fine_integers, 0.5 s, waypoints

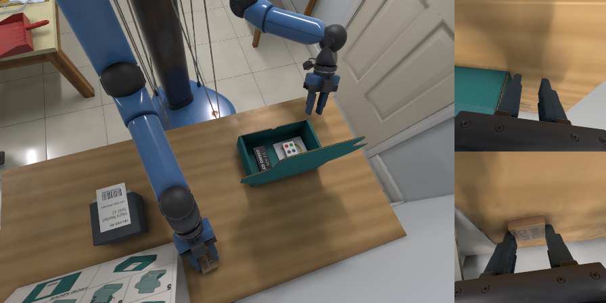R 737 -280 21, 64 -7 -76, 11 99 0, 44. L 532 272 46, 51 -30 -81, 46 89 -4, 28. Base. Camera 697 -230 699, -27 23 -93, 53 85 6
73733,-28006,2059,1394,24361,-472,4442,53241,27170,4639,5755,24634,-2471,2803,0,0,0

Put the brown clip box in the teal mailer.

73733,-28006,4859,1290,24366,-432,3301,53262,27112,4697,5682,24666,-2379,2803,-7,-24,-4
